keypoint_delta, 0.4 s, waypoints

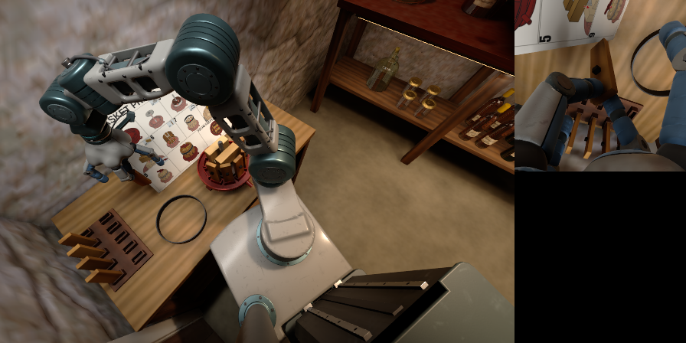R -379 550 296, -10 99 -5, 42 0 -91, 6, tips 0 -9 157, 89 0 157, 0 16 161, -65 0 158. Base. Camera 738, 0 88 47, 100 0 0

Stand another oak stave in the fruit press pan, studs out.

R607486591511501504497501512t500511494i500500500m500483492r499500500 B500500500
